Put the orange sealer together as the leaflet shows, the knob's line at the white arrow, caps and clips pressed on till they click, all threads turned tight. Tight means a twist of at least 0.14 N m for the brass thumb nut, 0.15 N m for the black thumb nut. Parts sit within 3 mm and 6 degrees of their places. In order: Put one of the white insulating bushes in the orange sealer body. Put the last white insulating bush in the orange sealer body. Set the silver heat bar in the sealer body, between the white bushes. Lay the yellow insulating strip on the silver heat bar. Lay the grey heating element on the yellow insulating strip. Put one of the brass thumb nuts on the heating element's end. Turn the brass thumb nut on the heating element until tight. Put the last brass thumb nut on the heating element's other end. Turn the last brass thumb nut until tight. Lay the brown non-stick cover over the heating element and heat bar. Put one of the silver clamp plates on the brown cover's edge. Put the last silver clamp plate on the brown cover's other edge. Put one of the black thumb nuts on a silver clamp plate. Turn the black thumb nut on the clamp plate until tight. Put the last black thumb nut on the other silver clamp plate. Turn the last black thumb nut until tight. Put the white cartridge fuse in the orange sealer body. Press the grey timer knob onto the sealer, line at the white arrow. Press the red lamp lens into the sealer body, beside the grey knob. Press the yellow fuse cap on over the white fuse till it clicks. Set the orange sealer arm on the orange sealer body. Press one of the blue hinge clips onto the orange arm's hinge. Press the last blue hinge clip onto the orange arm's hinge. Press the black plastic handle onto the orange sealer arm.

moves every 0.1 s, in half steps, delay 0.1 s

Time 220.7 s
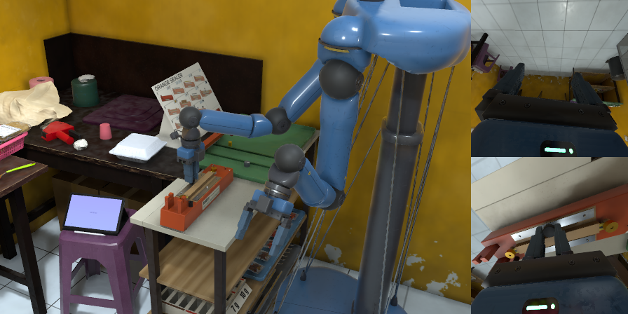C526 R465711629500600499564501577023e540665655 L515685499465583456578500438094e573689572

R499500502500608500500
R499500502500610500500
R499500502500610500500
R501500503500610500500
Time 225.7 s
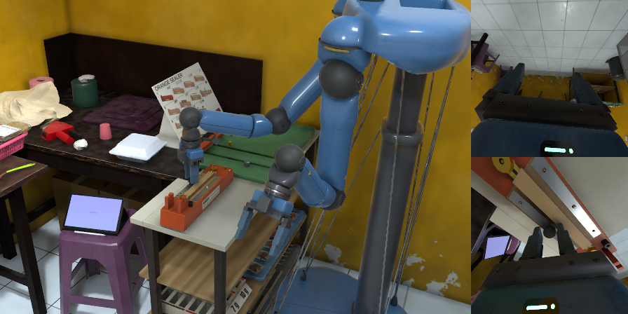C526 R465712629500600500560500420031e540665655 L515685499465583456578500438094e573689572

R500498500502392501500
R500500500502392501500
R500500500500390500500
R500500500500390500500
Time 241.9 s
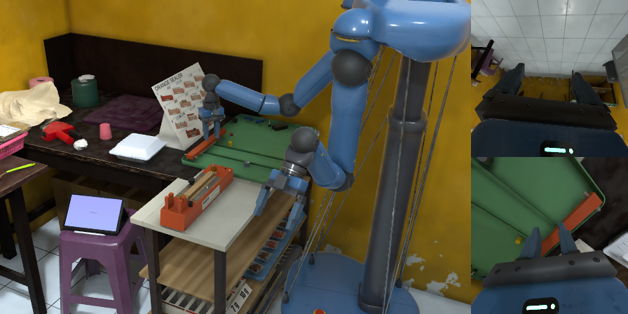C526 R478711720500600500410500456036e555670708 L527685527465583456578500438094e585689599

R520508609502474501500
R522506608503474499500
R523506604501474498500
R525506605500474500500
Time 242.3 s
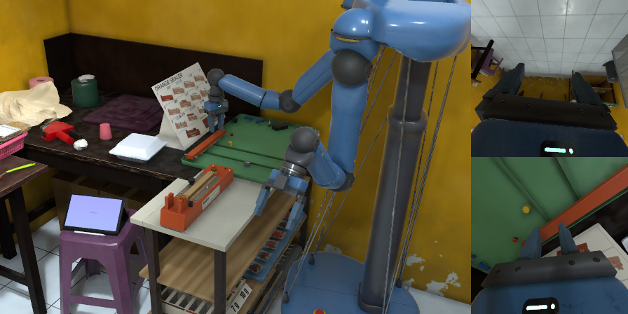C526 R483712744500600500421500438036e557669719 L527685527465583456578500438094e585689599

R527506605502474501500
R530506604502474501500
R532508603500472500500
R534506603500472500500
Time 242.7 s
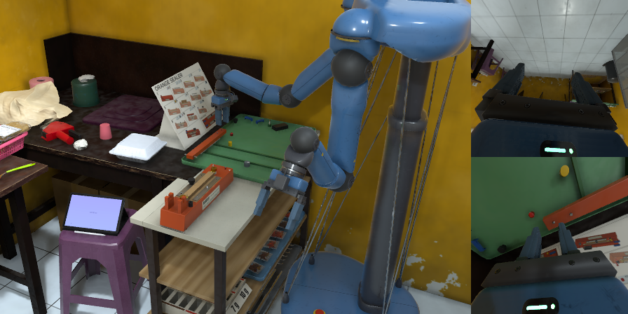C526 R489714767500600500435500424036e559668729 L527685527465583456578500438094e585689599

R537506602502472501500
R539508601502472501500
R538506598502472501500
R537506587500474500500
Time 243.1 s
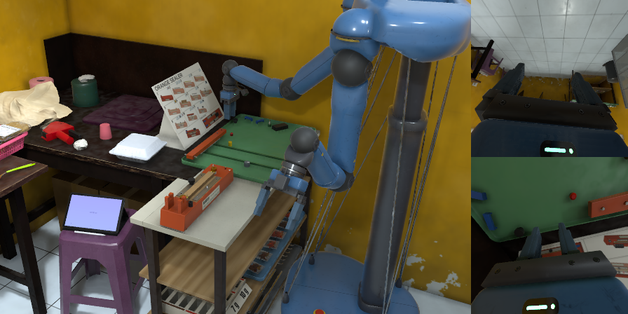C526 R497716790500600500454500411036e560664740 L527685527465583456578500438094e585689599

R531506573500478500500
R523502553502484501500
R514502534502490501500
R507504517
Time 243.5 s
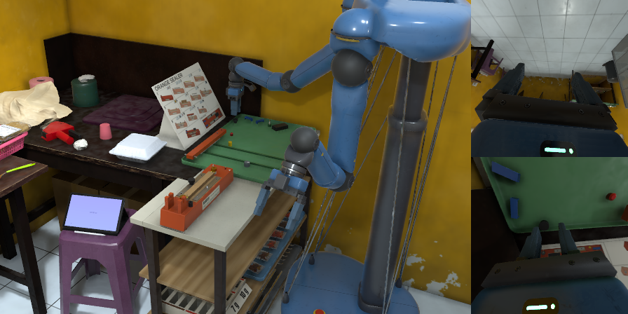C526 R504717805500600500468500405036e562658749 L527685527465582456578500438094e585689599

R503508505500498500500
R500508500
R500506500
R500506500
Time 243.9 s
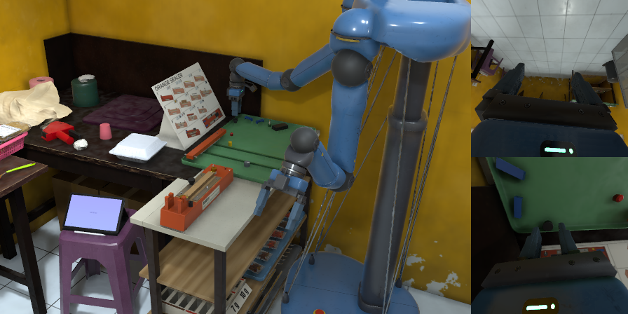C526 R504719806500600500469500405036e562657751 L527685527465583456578500438094e585689599

R500504500
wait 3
R500500500
hold
hold
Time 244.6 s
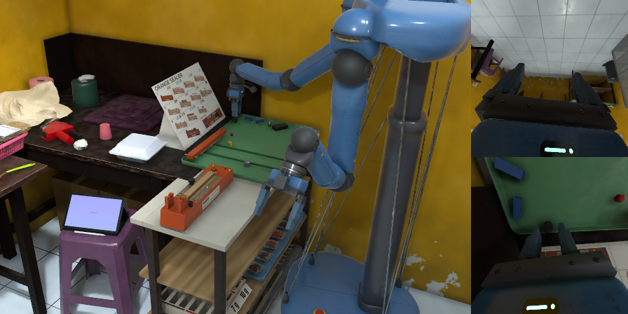C526 R504720806500600500469500405036e562657751 L527685527465583456578500438094e585689599

hold
R506516502
R509534505501500498500
R507536504
R501526503
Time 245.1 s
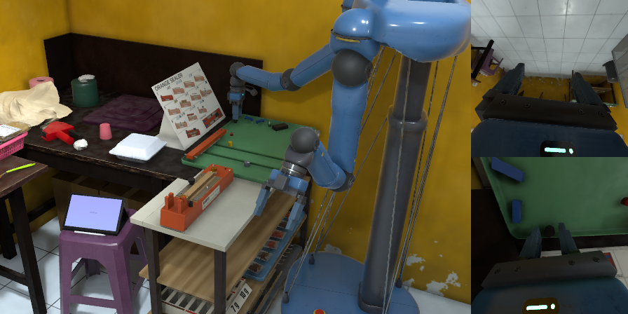C526 R505725807500600500469500405036e562657751 L527685527465583456578500438094e585689599

R502514501
hold
hold
R500498500500500500464
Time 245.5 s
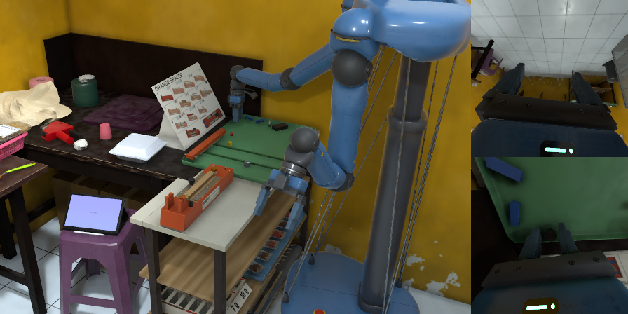C526 R506727807500600500469500405036e562657751 L527685527465583456578500438094e585689599

hold
hold
hold
hold
hold
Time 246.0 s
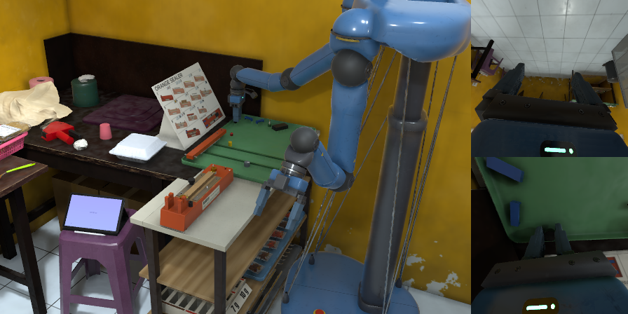C526 R505727807501600500469500405023e562657751 L527685527465583456578500438094e585689599

hold
hold
R497480495500498500500
R494460486500492500500
R480458456500478500500
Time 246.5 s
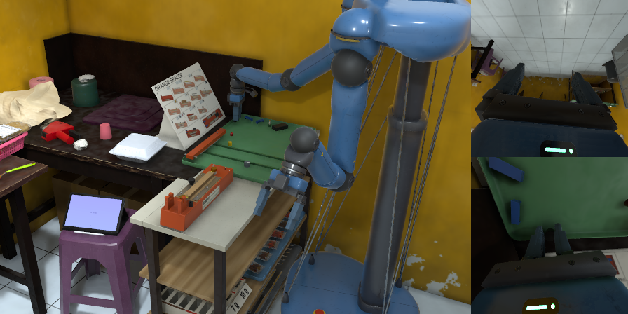C526 R505724806500600500470500404023e562657751 L527685527465583456578500438094e585689599

R466464428500462500500
R459472411500454500500
R457478404498452499500
R458482402498454499500
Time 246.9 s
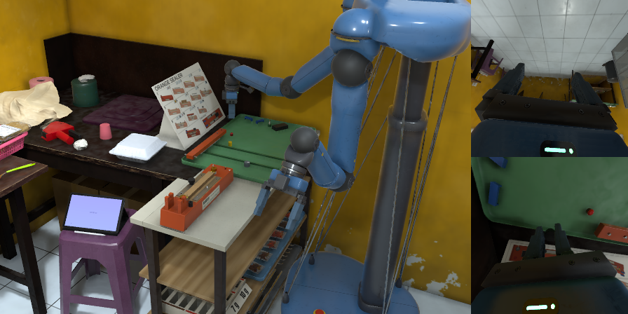C526 R498717790500600501499501400023e561663743 L527685526465583456578500438094e585689599

R460484403500454500500
R462486402500454500500
R465486400498456499500
R467488399498458499500
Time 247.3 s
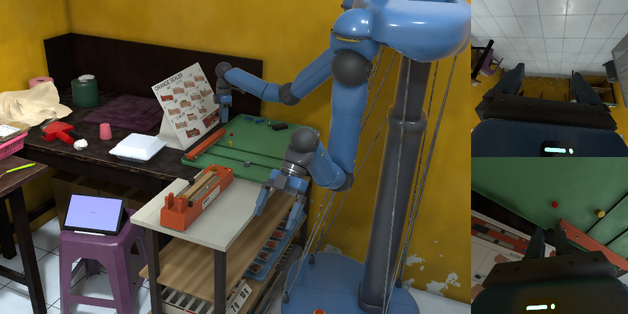C526 R489713768500600501534501406023e559666732 L527685527465583456578500438094e585689599

R467488399500458500500
R469488400500458500500
R472490399498458499500
R474492397498460499500
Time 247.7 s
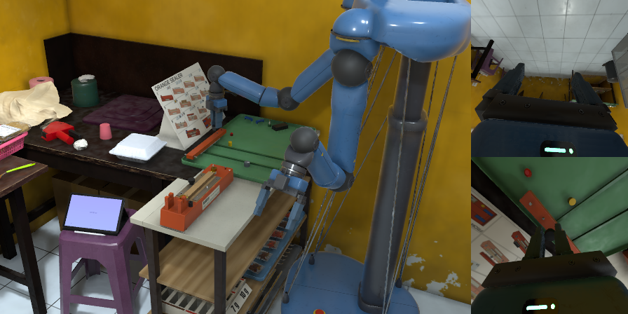C526 R481711746500600501563500422023e556668722 L527685527465583456578500438094e585689599

R476490398500460500500
R480490397499460502500
R482492398499460502500
R485492396498460499500
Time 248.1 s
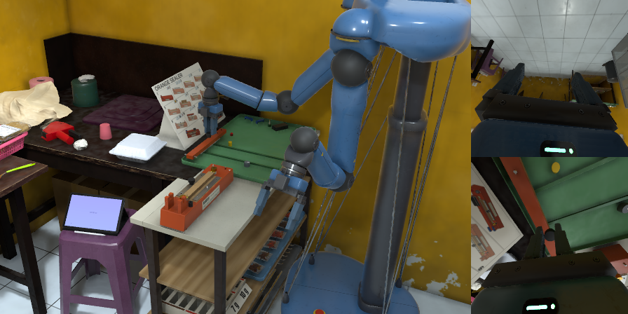C526 R476709723500600501584501445023e554668712 L527685527465583456578500438094e585689599

R485490395498460499500
R489492396500460500500
R491492396500460500500
R494492395500460500500
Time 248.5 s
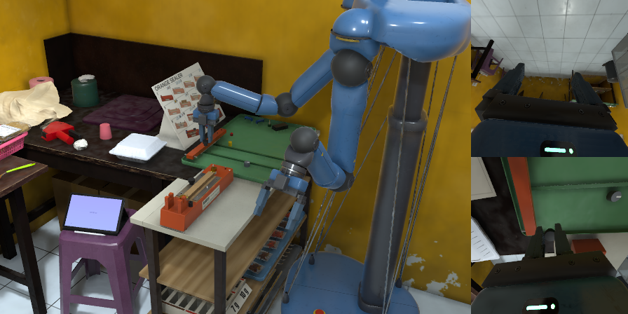C526 R474707699500600501597500474023e552667702 L527685527465583456578500438094e585689599

R496492394500458500500
R498492394498458499500
R500492395498458499500
R504494396500456500500
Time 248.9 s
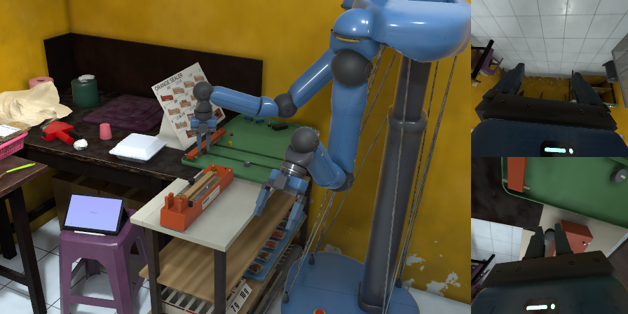C526 R473705676500600500600500506023e549664692 L527685527465583456578500438094e585689599

R504492394499456502500
R506492395497454501500
R508494396498452499500
R510496396500452500500
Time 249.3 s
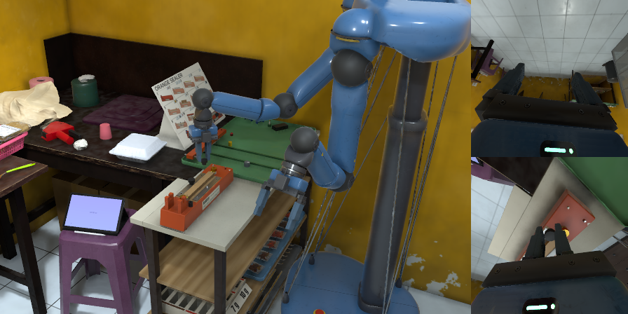C526 R474704652500600500591500541023e548660680 L527685527465583456578500438094e585689599

R510494398500454500500
R510496411500458500500
R507498425497464501500
R507502446497472501500
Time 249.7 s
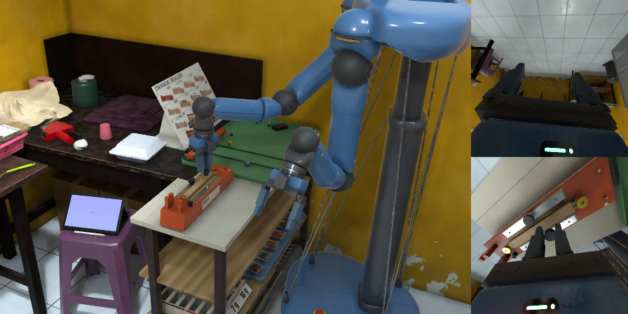C526 R476704631500600501572499569023e546652669 L527685526465583456578500438094e585689599

R505504466500482500500
R501508484500492500500
R499510496
R502510501
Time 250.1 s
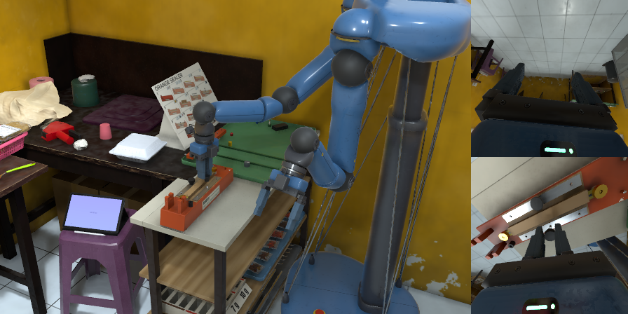C526 R476705624500600500564500577023e546648664 L527685526465583456578500438094e585689599

R502508501
R500506500
R500504500
hold
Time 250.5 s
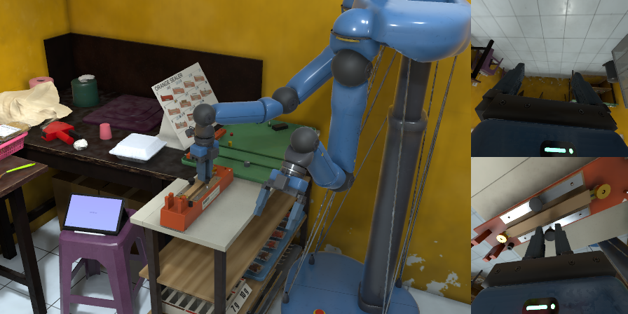C526 R476707624500600500564500577023e546649664 L527685527465583456578500438094e585689599

R500502500
hold
hold
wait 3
R502504501
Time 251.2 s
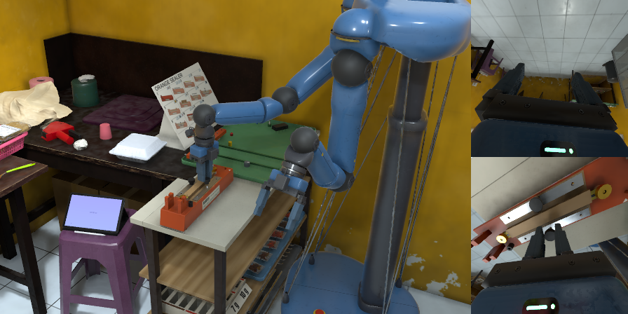C526 R476707624500600500564500577023e546649664 L527685527465583456578500438094e585689599

R504508501
R502510501
R500512500
R500512500
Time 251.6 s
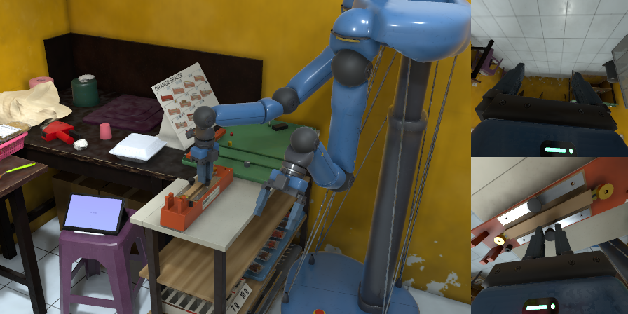C526 R477709624500600500564500577023e546649664 L527685527465583456578500438094e585689599

R500510500
hold
hold
hold
